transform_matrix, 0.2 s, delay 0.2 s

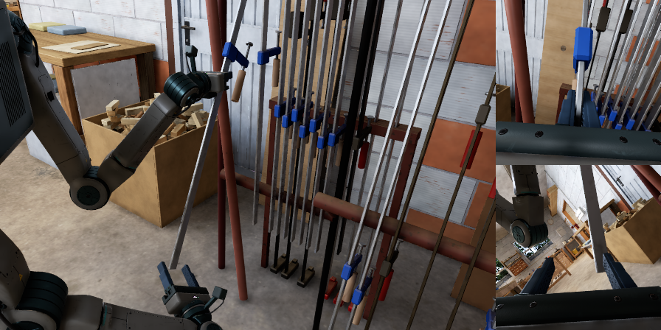R 432 25 723, -32 92 22, 72 39 -57, 70. L 608 375 1136, 65 76 -2, 76 -64 10, 8. Camera 471 -714 1406, 17 87 -46, 98 -17 3
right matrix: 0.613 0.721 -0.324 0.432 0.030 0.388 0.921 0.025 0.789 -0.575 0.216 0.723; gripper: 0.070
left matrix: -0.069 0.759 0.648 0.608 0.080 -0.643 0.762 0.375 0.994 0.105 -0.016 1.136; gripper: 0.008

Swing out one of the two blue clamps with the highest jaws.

right matrix: 0.613 0.721 -0.324 0.433 0.030 0.388 0.921 0.024 0.790 -0.574 0.216 0.723
left matrix: -0.062 0.766 0.639 0.605 0.105 -0.632 0.768 0.361 0.992 0.115 -0.042 1.151; gripper: 0.000
